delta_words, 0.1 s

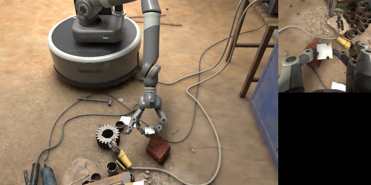R 55 946 717, -1 75 -66, -100 0 2, 45, tips 0 -36 175, 30 99 175, 0 32 178, -30 94 176. Camera 1097, 0 70 72, 100 -1 0

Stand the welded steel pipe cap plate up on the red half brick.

R right 32 down 16 near 13 ccw 1 close 14t500506499i500499500m500489497r500501500
